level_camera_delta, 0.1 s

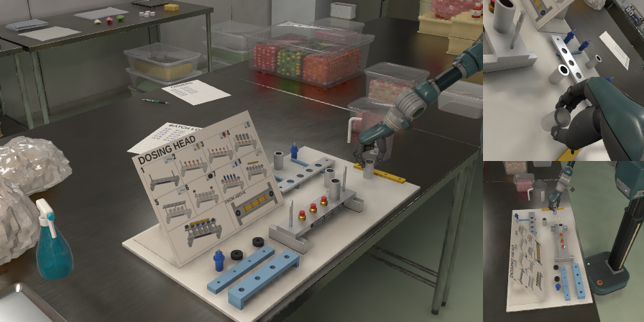R 392 773 1499, 0 100 -1, -99 0 14, 24, tips 15 26 124, 24 65 125, 6 64 125, -10 41 57, -21 41 52. Base. Camera 861, -1 45 89, 100 1 0

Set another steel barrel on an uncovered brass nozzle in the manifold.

R461474487500500500485t502522493i498488496m500491496r499501499l500501499 B500500500
